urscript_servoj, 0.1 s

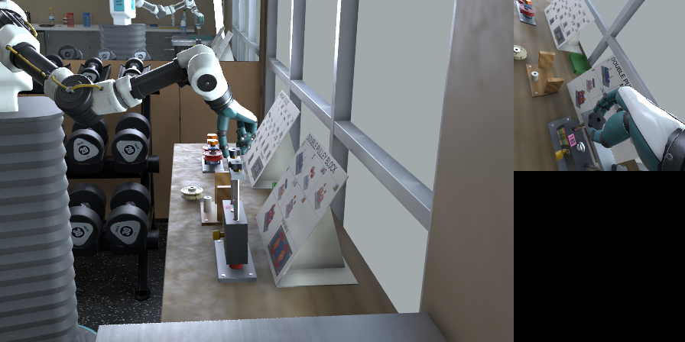R joints 41 54 65 67 -87 -42, 501 -577 273, 1 0 -100, 91 41 1, 32, tips 15 21 125, 24 69 126, 6 68 125, -10 40 66, -22 39 60. Torso joints 447. Base. Camera 14 -1905 661, 36 88 -30, 93 -37 2
servoj([0.7230, 0.9339, 1.1324, 1.1735, -1.5119, -0.7259])
rq_move(170)
set_thumb([0.015, 0.021, 0.125])
set_index([0.024, 0.069, 0.126])
set_middle([0.006, 0.068, 0.125])
set_ring([-0.010, 0.040, 0.066])
set_little([-0.022, 0.039, 0.060])
set_torso([0.447])
set_base([0.000, 0.000, 0.0000])

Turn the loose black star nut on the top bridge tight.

servoj([0.7036, 0.9415, 1.1501, 1.1750, -1.4948, -0.6936])
rq_move(226)
set_thumb([0.016, 0.041, 0.120])
set_index([0.023, 0.061, 0.123])
set_middle([0.006, 0.061, 0.122])
set_ring([-0.010, 0.040, 0.063])
set_little([-0.021, 0.039, 0.058])
set_base([0.000, 0.000, -0.0001])
